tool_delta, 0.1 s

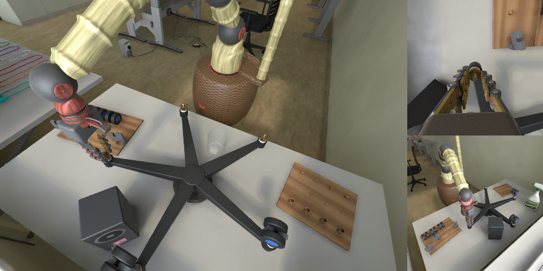R -308 533 340, 1 100 1, 33 -1 95, 25. Base. Camera 679, 4 78 63, 100 -6 0

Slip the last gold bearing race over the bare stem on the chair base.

R500499500500500500515 B500500500
